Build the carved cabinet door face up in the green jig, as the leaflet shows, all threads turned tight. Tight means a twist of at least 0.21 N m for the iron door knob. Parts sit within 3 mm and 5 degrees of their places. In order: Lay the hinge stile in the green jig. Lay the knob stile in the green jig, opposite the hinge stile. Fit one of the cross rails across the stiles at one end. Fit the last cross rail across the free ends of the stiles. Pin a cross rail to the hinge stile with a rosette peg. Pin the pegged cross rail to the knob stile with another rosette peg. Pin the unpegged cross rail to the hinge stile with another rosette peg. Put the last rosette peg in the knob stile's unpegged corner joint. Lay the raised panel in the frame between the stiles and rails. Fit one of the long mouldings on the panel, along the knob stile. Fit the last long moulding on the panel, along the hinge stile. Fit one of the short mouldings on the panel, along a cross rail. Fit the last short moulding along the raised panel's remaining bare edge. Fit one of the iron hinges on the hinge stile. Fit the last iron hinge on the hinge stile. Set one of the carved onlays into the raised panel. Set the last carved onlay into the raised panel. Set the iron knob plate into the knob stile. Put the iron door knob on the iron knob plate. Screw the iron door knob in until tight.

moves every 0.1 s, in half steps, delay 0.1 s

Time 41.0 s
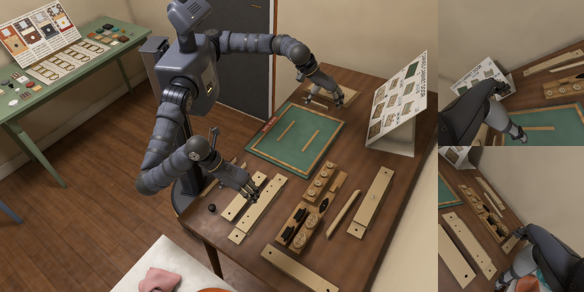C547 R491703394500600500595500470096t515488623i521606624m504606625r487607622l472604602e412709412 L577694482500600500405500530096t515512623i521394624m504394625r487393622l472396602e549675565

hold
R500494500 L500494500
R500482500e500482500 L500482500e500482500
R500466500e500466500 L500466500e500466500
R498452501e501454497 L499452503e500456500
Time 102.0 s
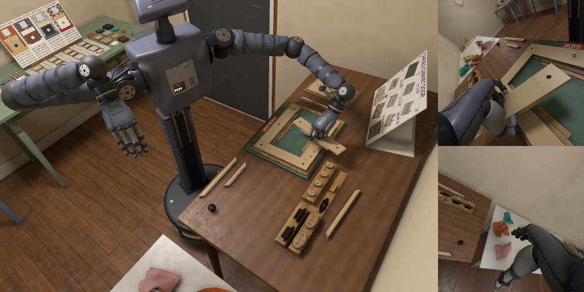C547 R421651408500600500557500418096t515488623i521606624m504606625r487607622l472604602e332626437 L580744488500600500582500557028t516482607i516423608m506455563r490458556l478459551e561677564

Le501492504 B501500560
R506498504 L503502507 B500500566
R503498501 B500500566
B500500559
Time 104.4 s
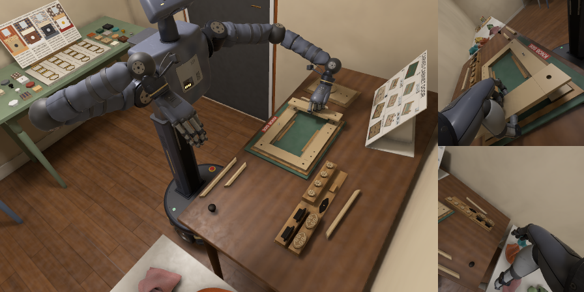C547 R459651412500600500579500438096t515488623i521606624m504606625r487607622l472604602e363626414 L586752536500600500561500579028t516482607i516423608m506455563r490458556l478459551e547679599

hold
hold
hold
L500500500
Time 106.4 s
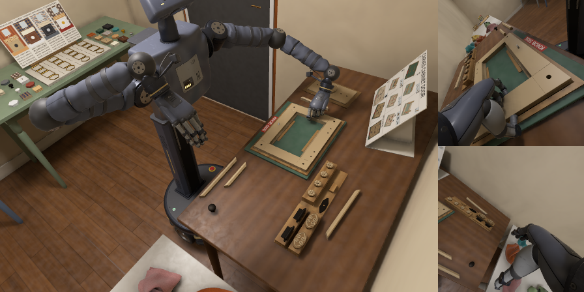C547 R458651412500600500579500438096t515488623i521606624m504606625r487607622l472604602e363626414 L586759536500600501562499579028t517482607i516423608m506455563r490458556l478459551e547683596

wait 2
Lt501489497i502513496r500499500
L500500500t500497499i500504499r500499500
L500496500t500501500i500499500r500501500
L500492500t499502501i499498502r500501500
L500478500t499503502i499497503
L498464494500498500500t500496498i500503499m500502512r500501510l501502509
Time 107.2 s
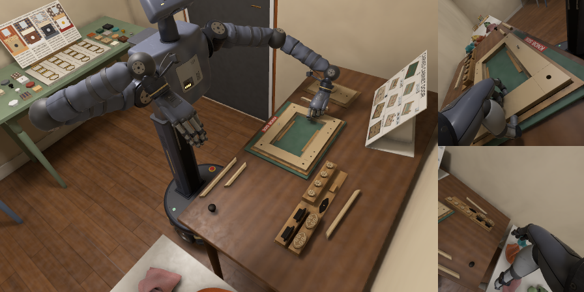C547 R459651412500600500579500438096t515488623i521606624m504606625r487607622l472604602e363626414 L586759536500600501562499578031t516484608i515421609m506455563r490458556l478459551e547682597

L493458471500488500500t501489496i502510496m500502509r500501507l501502507
L485460441500478500500t502483494i503516493m500501504r500500503l500501503e504482505
L482472421500470500500t500499500i500500499m500499503r500500503l500500502e507486495
L480486411500464500500i500500501
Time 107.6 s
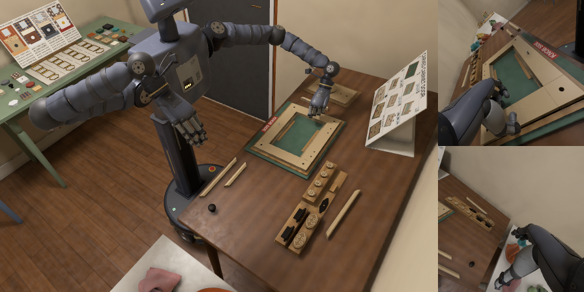C547 R458651412500600500579500438096t515488623i521606624m504606625r487607622l472604602e363626414 L584750528500600501553499585012t517472604i518432605m506457570r490459563l479461557e547679598

L478494406500462500500i499496503m500500504r500500502l500500502
L478496406499462498500r500500501l500500501
L477496404497464499500
L478496406497464499500
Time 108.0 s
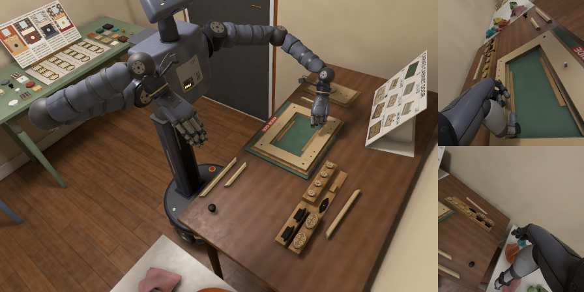C547 R458651412500600500579500438096t515488623i521606624m504606625r487607622l472604602e363626414 L580749508500600502528498596021t516479606i517428607m506457574r490460566l479461559e549680592

L479498409500464500500
L481496413500466500500e513494456
L480496417497466499500
L482496421497468499500
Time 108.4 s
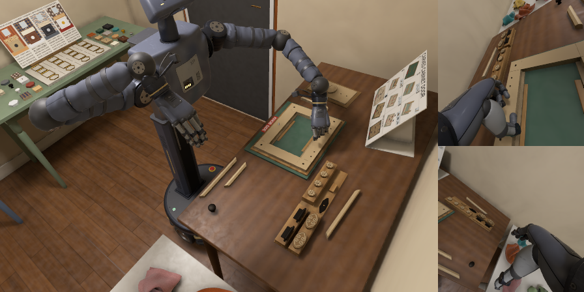C547 R458651412500600500579500438096t515488623i521606624m504606625r487607622l472604602e363626414 L576748489500600501503499600021t516479606i517428608m506457574r490460566l479461559e552680582

L480496422500468500500
L482496421500468500500
L481496419499468498500
L481498419499468498500
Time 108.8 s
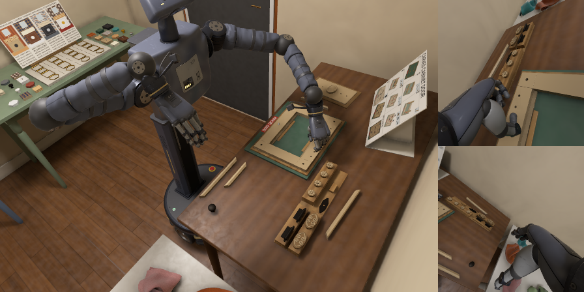C547 R458651412500600500579500438096t515488623i521606624m504606625r487607622l472604602e363626414 L572748472500600501480499598021t516479606i517428608m506457574r490460566l479461559e553681570

L479498414500466500500
L479496409500462500500e489512412
L478496406499462498500e482510406
L478496406499462498500e474510401
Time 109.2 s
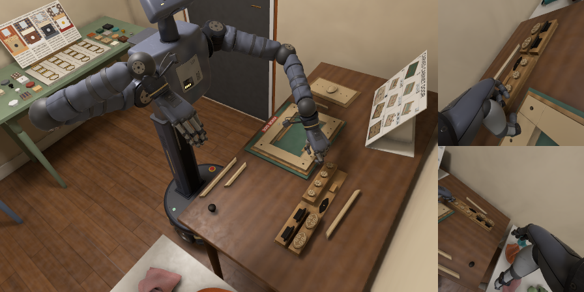C547 R458651412500600500579500438096t515488623i521606624m504606625r487607622l472604602e363626414 L567747453500600501455499590021t516479606i517428608m506457574r490460566l479461559e551684551

L478496406499462498500e465510395
L479496407500462500500e458506392
L479498409500464500500e448502394
L480498417499468498500e443496400
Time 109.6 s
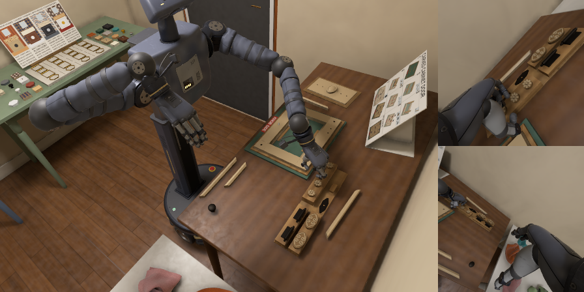C547 R458651412500600500579500438096t515488623i521606624m504606625r487607622l472604602e363626414 L563746433499600501433499574021t516479606i517428608m506457574r490460566l479461559e542685528

L484498438499474498500
L490498459499482498500
L496498480
L500498496500498500500
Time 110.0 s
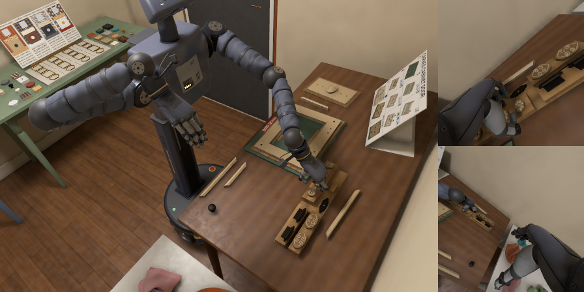C547 R458651412500600500579500438096t515488623i521606624m504606625r487607622l472604602e363626414 L560746421500600500422500562021t516479606i517428608m506457574r490460566l479461559e533684516

L501500502
hold
hold
hold
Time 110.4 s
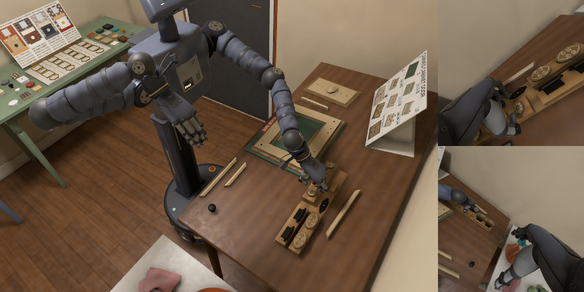C547 R459651412500600500579500439096t515488623i521606624m504606625r487607622l472604602e363626414 L560746421500600500422500562021t516479606i517428608m506457574r490460566l479461559e533684516

L503510501
L504522500
L503536501500498500500
L500544500
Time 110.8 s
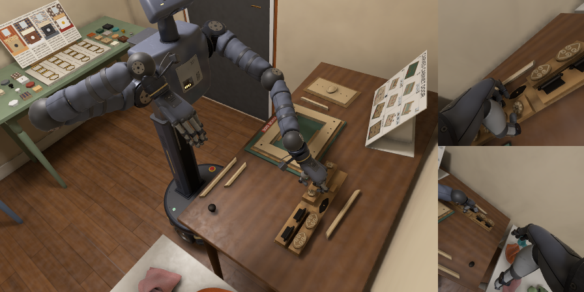C547 R458651412500600500579500438096t515488623i521606624m504606625r487607622l472604602e363626414 L560749421500600500422500562021t516479606i517428608m506457574r490460566l479461559e531686515

L500540500
L500528500
L500514500
L500504500498500501500
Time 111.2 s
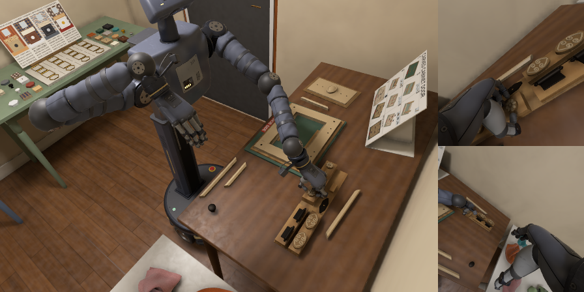C547 R458651412500600500579500438096t515488623i521606624m504606625r487607622l472604602e363626414 L560757421500600501421500561021t516479606i517428607m506457574r490460566l479461559e529689514

hold
Lt501496500i501504501
Lt501495500
Li501505500
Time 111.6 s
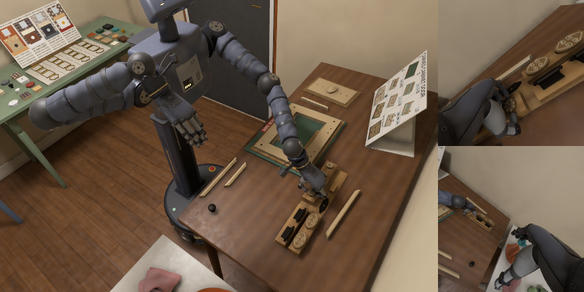C547 R458651412500600500579500438096t515488623i521606624m504606625r487607622l472604602e363626414 L560756421500600500421500561018t517477606i517430608m506457574r490460566l479461559e529689514

Lt500497500i500505500
Lt500502500i500501500
Lt500499499i500503499m500500498r500500499l500500499
Lt500496498i501505498m500500497r500500497l501500497
Lm500500497
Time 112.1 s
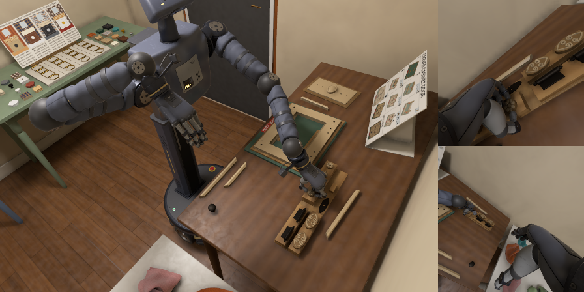C547 R458651412500600500579500438096t515488623i521606624m504606625r487607622l472604602e363626414 L560757421500600500421500561014t517475606i517433607m506457573r490460565l479461558e529689514

Lt500497499i500504499m500500497r500500497
Li500503500m500500497r500500497l500500498
Lm500500497l500500498
Lm500500497r500500497l500499498
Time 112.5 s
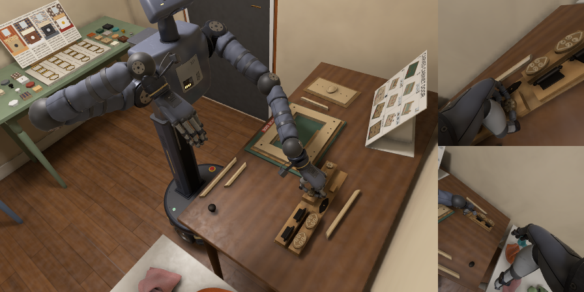C547 R458651412500600500579500438096t515488623i521606624m504606625r487607622l472604602e363626414 L560756421500600500421500561014t517474606i517433608m506457569r490460561l479461555e529689514

Li501505499m500500497r500499498l500499498
R500500500 L501500502i501504499m500499498
L501490502r499499499l500499499
L500480500r499499499
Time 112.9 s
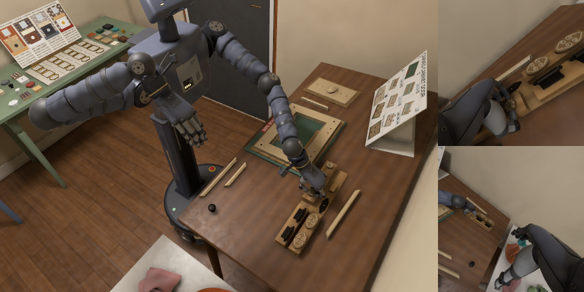C547 R458651412500600500579500438096t515488623i521606624m504606625r487607622l472604602e363626414 L560756421500600500421500561014t517474606i518433608m506456566r490459559l479460553e529689514

L500474500
L501476502
L500476506
L499474513
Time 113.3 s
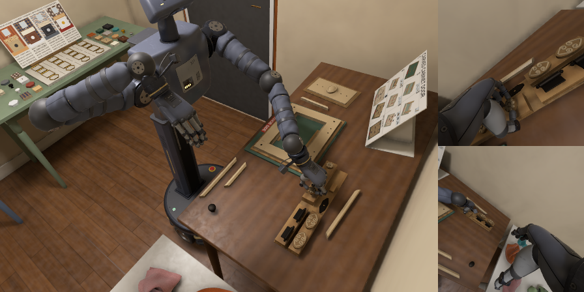C547 R458651412500600500579500438096t515488623i521606624m504606625r487607622l472604602e363626414 L560751421500600500421500561014t517474606i518433608m506456566r490458559l478459553e532687516

L501472534e538488541
L501474558
L500484575
L499496584i501505498m500500499
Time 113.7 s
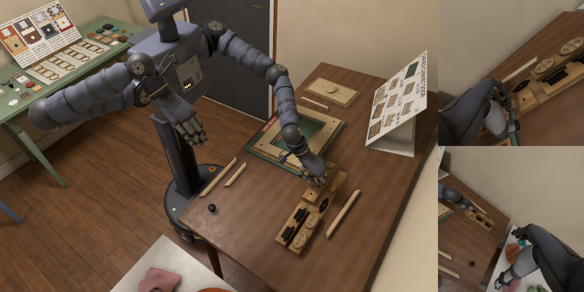C547 R458651412500600500579500438096t515488623i521606624m504606625r487607622l472604602e363626414 L560746432500600499421501561014t517474606i518433608m506456566r490458559l478459553e541686528

L498500593t500497499i501506498m500500498r500499498l500500499
L498502598t500496498i501507497e537502593
L498510593t500495498m500499498r500499498l500499498e530498587
L498518582i501508497e519504574
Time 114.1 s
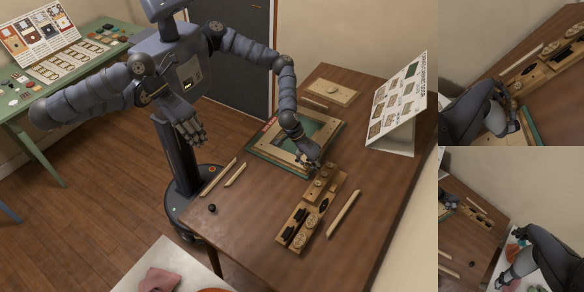C547 R458651412500600500579500439096t515488623i521606624m504606625r487607622l472604602e363626414 L560746451500600499421501561014t517474606i518433608m506455564r490457557l478459552e549687547

L498524555
L499524526i501507497m500500499
L498516507t500498499i500504498
L500506500t500499499m500501501l501501501
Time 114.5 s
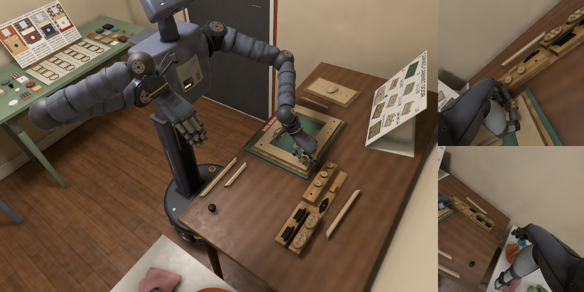C547 R458651412500600500579500438096t515488623i521606624m504606625r487607622l472604602e363626414 L559751459500600500421500561014t517474606i518433608m506455563r490457556l478458551e549689554

Lm500501502r500500501
Ll501501502
Li501504499m500500502r500501502
L500502500
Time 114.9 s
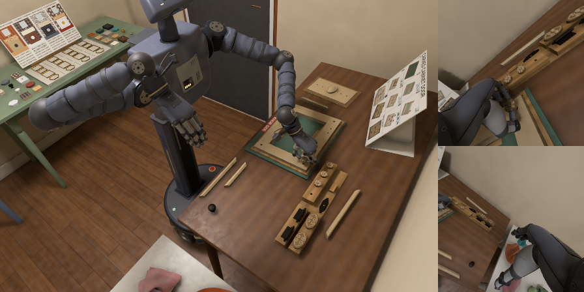C547 R458651412500600500579500438096t515488623i521606624m504606625r487607622l472604602e363626414 L559751459500600500421500561014t517474606i517433608m506456565r490458558l479459553e549689554

L500504500
L500506500
L501506502
L501506502
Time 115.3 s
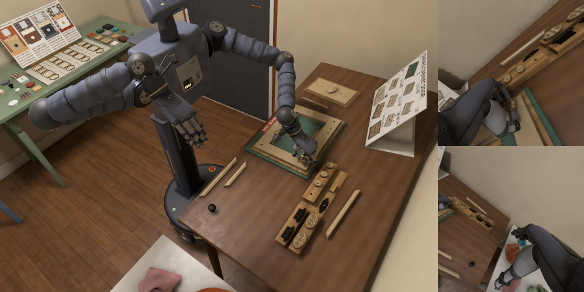C547 R458651412500600500579500438096t515488623i521606624m504606625r487607622l472604602e363626414 L559752459500600500421500561014t517474606i518433608m506456566r490458559l479459553e549689554

L500506500499498498500
L500508500
L500510500500500500500
L500510500
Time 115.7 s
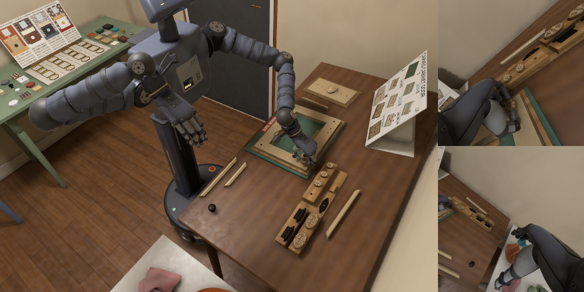C547 R458651412500600500579500438096t515488623i521606624m504606625r487607622l472604602e363626414 L560753459500600500421500561014t517474606i518433608m506456566r490458559l479459553e549690554

L498508501
L500508500
L500508500
L499510498
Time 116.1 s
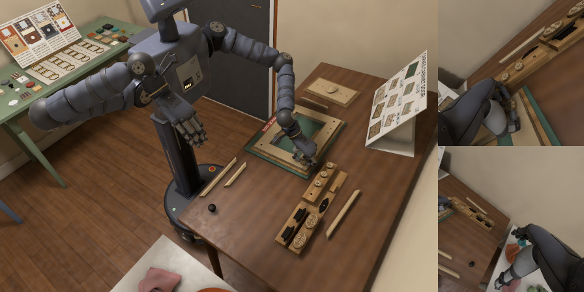C547 R458651412500600500579500438096t515488623i521606624m504606625r487607622l472604602e363626414 L560755459500600500421500561014t517474606i518433608m506456566r490458559l479459553e548691554

L500508500
L500506500
hold
hold
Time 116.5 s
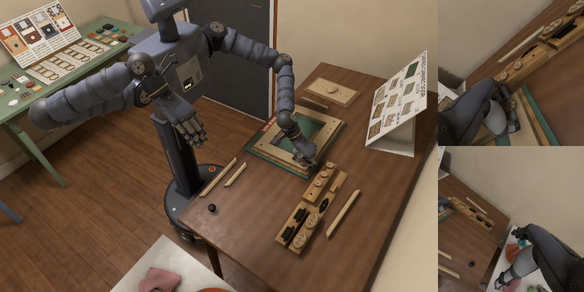C547 R458651412500600500579500438096t515488623i521606624m504606625r487607622l472604602e363626414 L560756459500600499421500561014t517474606i518433608m506456566r490458559l479459553e548692553

hold
Li500503499
Lt500499500i500501500
L501500502t500501500i500499500
Lt500503500i500498500
L500500500t500504500i500497500
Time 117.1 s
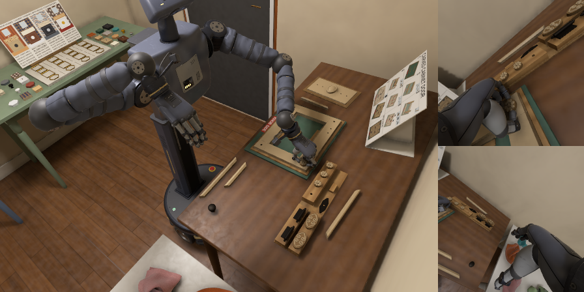C547 R458651412500600500579500438096t515488623i521606624m504606625r487607622l472604602e363626414 L560756459500600499421500561015t517475606i518432608m506456566r490458559l479459553e548692554

hold
Lt500501500
L500498500
L500496500i500499500
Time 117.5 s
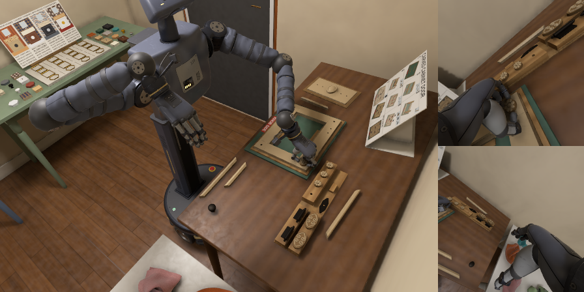C547 R458651412500600500579500438096t515488623i521606624m504606625r487607622l472604602e363626414 L559756459500600500421500561020t518478606i518430608m506456566r490458559l479459553e548692554

L500484500m500500501r500500501l500500501
L503472497t499501500i499498500m500501504r500502503
L508462477m500500506r500501505l500501502
L515460451m500500506r500501505e500478457
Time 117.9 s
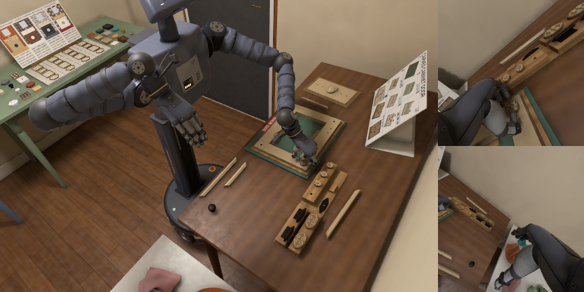C547 R458650412500600500579500438096t515488623i521606624m504606625r487607622l472604602e363626414 L560751457500600499421500561021t517478606i517428608m506456569r490460562l478460554e548690552

L522472429m500500504r500499503l501502503e493478434
L527484416r500500502l501502503
L527490416m500500501r500500502
L524490424m500500501l500500502
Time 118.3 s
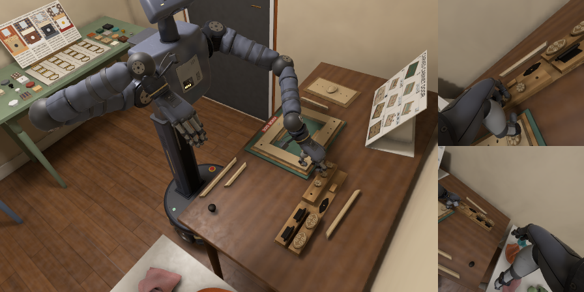C547 R458651412500600500579500438096t515488623i521606624m504606625r487607622l472604602e363626414 L566747441500600500421500561021t517479606i517428608m506456573r490460565l479462558e545686536

L519494443
L513496463
L508498482l500499501
hold
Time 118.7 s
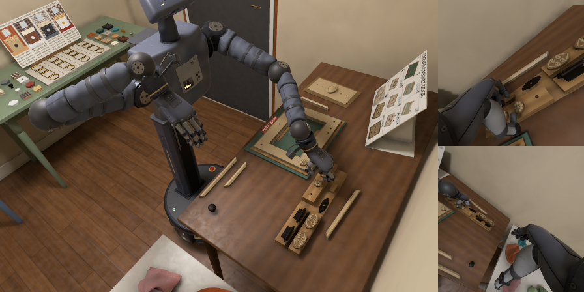C547 R458651412500600500579500438096t515488623i521606624m504606625r487607622l472604602e363626414 L568746432500600500421500561021t517479606i517428608m506456574r490460566l479461559e541685527

L501500502502500499500
hold
hold
L500510500
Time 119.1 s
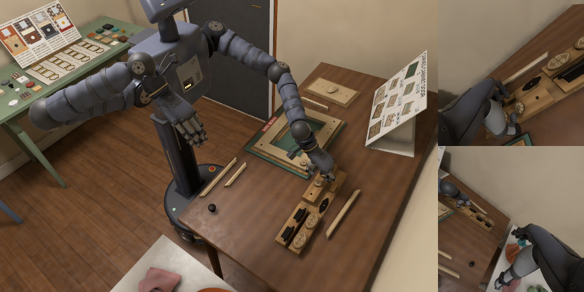C547 R458651412500600500579500438096t515488623i521606624m504606625r487607622l472604602e363626414 L569746432500600501421500561021t517479606i517428608m506456574r490460566l479461560e541685526

L500520500500502500500
L500536500
L500544500
L500540500
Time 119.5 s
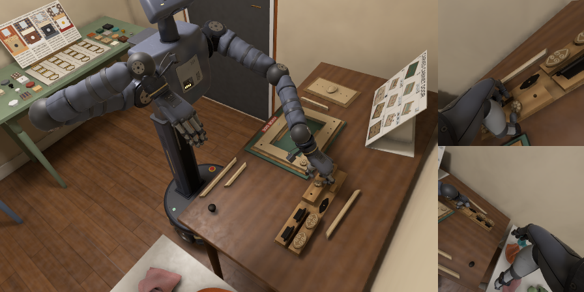C547 R458651412500600500579500438096t515488623i521606624m504606625r487607622l472604602e363626414 L569753432500600501421499562021t517479606i517428608m506456574r490460566l479461560e539688525

L500528500
L500514500
hold
hold
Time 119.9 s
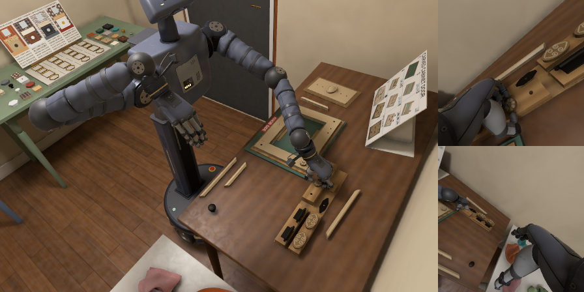C547 R458651412500600500579500438096t515488623i521606624m504606625r487607622l472604602e363626414 L569756432500600501421500562021t517479606i517428607m506456574r490460566l479461560e537690525

Lt500496500i500504500
Lt501495500i501505500
hold
Li500505500
Lt500502500i500501500
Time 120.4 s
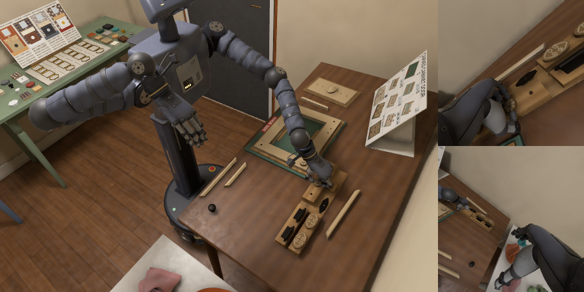C547 R458651412500600500579500438096t515488623i521606624m504606625r487607622l472604602e363626414 L569756432500600501421500562015t517475607i517432608m506456574r490460566l479461560e537690525

Lt499499499i500503499m500500498r500500498l500500499
Lt500495498i501505498m500500497r500500497l501500497
Li501506497m500500497
Lt500493498i501508497m500500497r500500497l501499497
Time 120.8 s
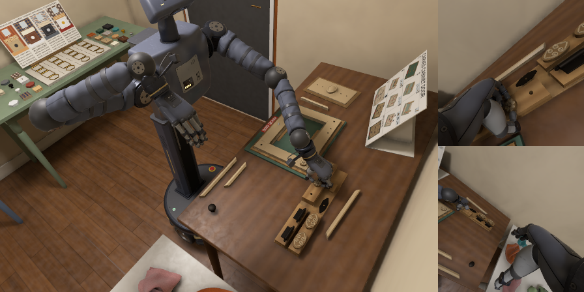C547 R458651412500600500579500438096t515488623i521606624m504606625r487607622l472604602e363626414 L569757432500600501421500562014t517474606i517433607m506456572r490460564l479461558e537690525

Lm500500497r500500497l501500498
L500500500i501507498m500500497l500500498
Lt501494498m500500497r500500497l500500498
Lm500500497l500500498
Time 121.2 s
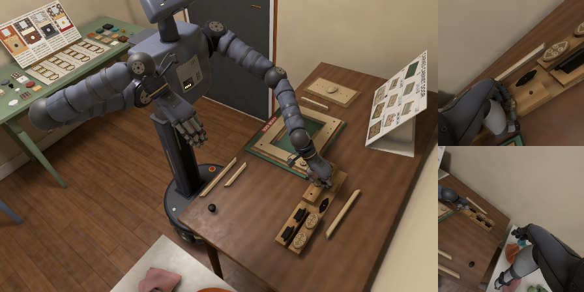C547 R458651412500600500579500438096t515488623i521606624m504606625r487607622l472604602e363626414 L569756432500600501421500562014t517474606i517433607m506456568r490460561l479460555e537690525

L500498500
L500488500i501508497m500500497r500499497l500499498e506488504
L500478500
L500474500
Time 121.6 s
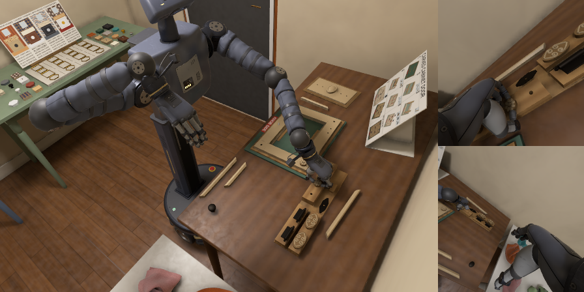C547 R458651412500600500579500438096t515488623i521606624m504606625r487607622l472604602e363626414 L569755432500600501421500562014t518474606i517433608m506456565r490459558l479460553e538688525

L499476503m500499498r499499499l500499499
L498472505498502501500
L490468513498506501500
L472466533500512500500r500498499
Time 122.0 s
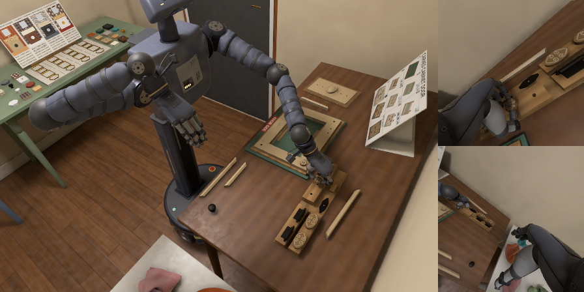C547 R458651412500600500579500438096t515488623i521606624m504606625r487607622l472604602e363626414 L568749432500600500422500563014t518474606i517433608m506455562r490458557l478459551e541686528

L455470554500520500500
L442482572500528500500e539494588
L433492582501530502500e534494592
L430498584501532502500e527496590
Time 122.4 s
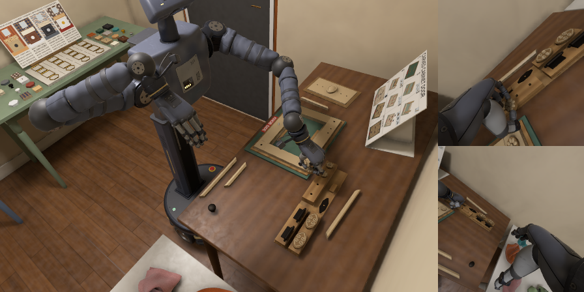C547 R458651412500600500579500439096t515488623i521606624m504606625r487607622l472604602e363626414 L558744444501600500433501574014t518474606i517433608m506455562r490457556l478458551e549685545

L428502584503532501500e519498587
L430502584503532501500e514494585
L428502584501534502500
L428502584501534502500
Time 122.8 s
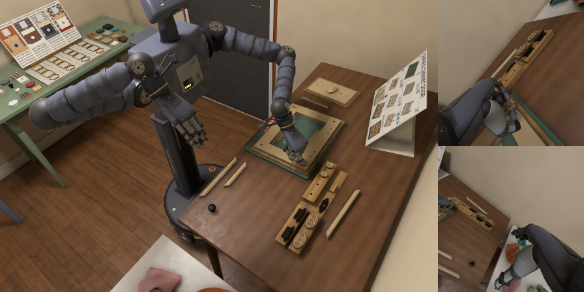C547 R458651412500600500579500439096t515488623i521606624m504606625r487607622l472604602e363626414 L543744462501600500452501588014t518474606i517433608m506455562r490457556l478458551e552684564

L430502584501532502500
L430504585503532501500
L430506584503532501500e496488571
L437516574501528502500e494488561
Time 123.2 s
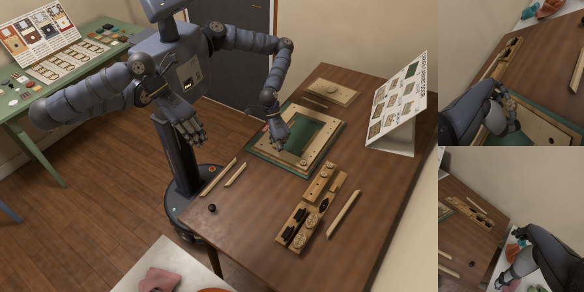C547 R458651412500600500579500439096t515488623i521606624m504606625r487607622l472604602e363626414 L529744480501600500473500596014t518474606i517433608m506455562r490457556l478458551e551683580

L447526562501524502500
L466532539501516502500
L484530519501508502500
L496518506
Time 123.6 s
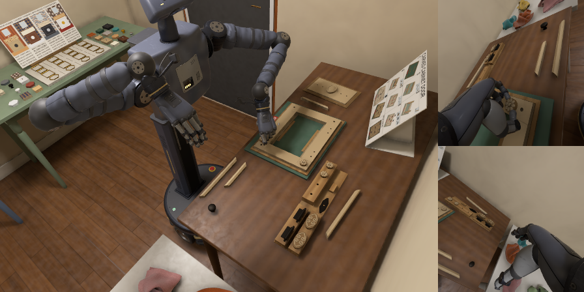C547 R458650412500600500579500438096t515488623i521606624m504606625r487607622l472604602e363626414 L519749491500600500488500599014t518474606i517433608m506455562r490457556l478458551e550684587

hold
hold
L500500500
hold
L497504499
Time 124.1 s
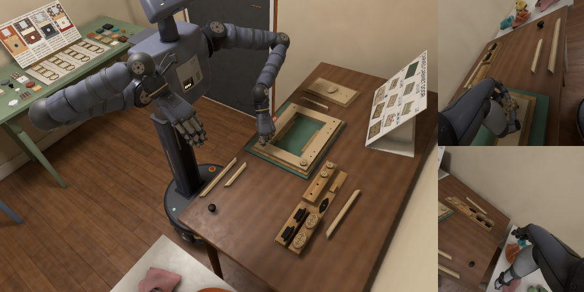C547 R458651412500600500579500438096t515488623i521606624m504606625r487607622l472604602e363626414 L519750491500600500488500599014t518474606i517433608m506455562r490457556l478458551e550684587

L497506499
L497506499
L500506500
L500506500
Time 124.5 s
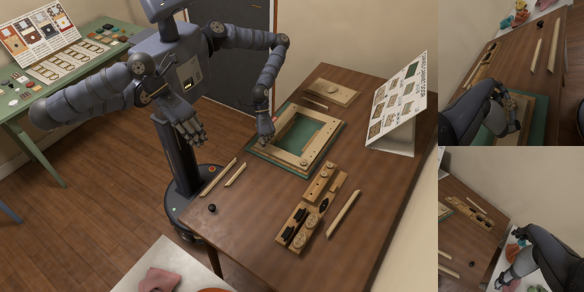C547 R458651412500600500579500438096t515488623i521606624m504606625r487607622l472604602e363626414 L518752491500600500488500599014t518474606i517433608m506455562r490457556l478458551e549685586

L500508500
L500508500
L500508500
L500508500t499495498
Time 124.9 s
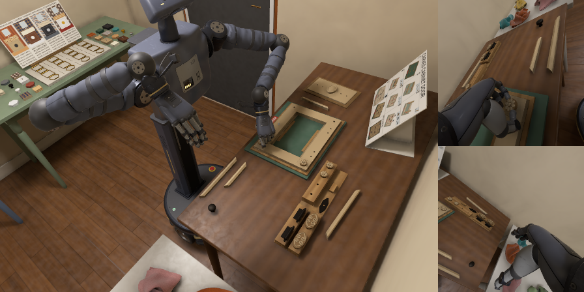C547 R458651412500600500579500438096t515488623i521606624m504606625r487607622l472604602e363626414 L518753491500600500488500599014t518474606i517433608m506455562r490457556l478458551e549685586

L500510500
L500510500
L500510500
L501508502
